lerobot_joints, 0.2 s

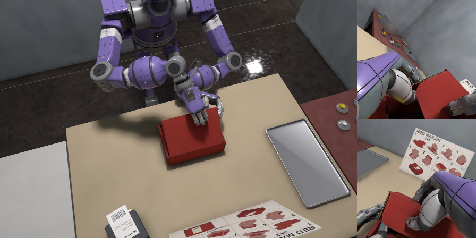R joints 118 22 -72 99 50 -80 76, 604 42 973, 10 26 -96, 99 3 11, 38, tips 16 20 124, 21 72 125, 4 75 125, -13 74 122. L joints 78 23 -70 110 -41 -108 163, 598 109 919, 99 -7 -9, -8 -100 -5, 2, tips 11 -36 125, 22 -53 126, 4 -53 125, -12 -51 119. Torso joints 317. Base. Camera 1133 -188 1889, -50 13 -86, 27 96 -2
{"right_j1.pos": 118.0, "right_j2.pos": 22.3, "right_j3.pos": -71.6, "right_j4.pos": 98.7, "right_j5.pos": 50.0, "right_j6.pos": -80.1, "right_j7.pos": 75.6, "right_grip.pos": 39, "right_thumb_x.pos": 15.6, "right_thumb_y.pos": 20.4, "right_thumb_z.pos": 124.1, "right_index_x.pos": 20.5, "right_index_y.pos": 71.5, "right_index_z.pos": 124.7, "right_middle_x.pos": 4.1, "right_middle_y.pos": 74.9, "right_middle_z.pos": 125.1, "right_ring_x.pos": -12.5, "right_ring_y.pos": 74.0, "right_ring_z.pos": 121.7, "left_j1.pos": 78.3, "left_j2.pos": 23.4, "left_j3.pos": -70.5, "left_j4.pos": 109.9, "left_j5.pos": -40.8, "left_j6.pos": -108.0, "left_j7.pos": 163.5, "left_grip.pos": 2, "left_thumb_x.pos": 11.0, "left_thumb_y.pos": -36.3, "left_thumb_z.pos": 124.6, "left_index_x.pos": 22.1, "left_index_y.pos": -53.2, "left_index_z.pos": 125.6, "left_middle_x.pos": 3.8, "left_middle_y.pos": -53.0, "left_middle_z.pos": 125.4, "left_ring_x.pos": -12.3, "left_ring_y.pos": -50.8, "left_ring_z.pos": 119.5, "t1.pos": 317.5, "forward.pos": 0.0, "left.pos": 0.0, "turn_left.pos": 0.0}

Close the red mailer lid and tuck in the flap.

{"right_j1.pos": 117.7, "right_j2.pos": 22.3, "right_j3.pos": -71.8, "right_j4.pos": 98.3, "right_j5.pos": 49.9, "right_j6.pos": -79.8, "right_j7.pos": 75.6, "right_grip.pos": 24, "right_thumb_x.pos": 15.6, "right_thumb_y.pos": 25.7, "right_thumb_z.pos": 123.4, "right_index_x.pos": 20.4, "right_index_y.pos": 70.8, "right_index_z.pos": 124.5, "right_middle_x.pos": 4.0, "right_middle_y.pos": 74.0, "right_middle_z.pos": 125.1, "right_ring_x.pos": -12.6, "right_ring_y.pos": 72.3, "right_ring_z.pos": 121.7, "left_j1.pos": 78.3, "left_j2.pos": 23.3, "left_j3.pos": -70.5, "left_j4.pos": 109.8, "left_j5.pos": -40.7, "left_j6.pos": -107.9, "left_j7.pos": 163.5, "left_grip.pos": 7, "left_thumb_x.pos": 11.5, "left_thumb_y.pos": -32.7, "left_thumb_z.pos": 124.6, "left_index_x.pos": 22.1, "left_index_y.pos": -57.7, "left_index_z.pos": 125.6, "left_middle_x.pos": 3.8, "left_middle_y.pos": -57.6, "left_middle_z.pos": 125.4, "left_ring_x.pos": -12.3, "left_ring_y.pos": -54.3, "left_ring_z.pos": 119.5, "t1.pos": 317.4, "forward.pos": 0.1, "left.pos": 0.1, "turn_left.pos": 0.0}
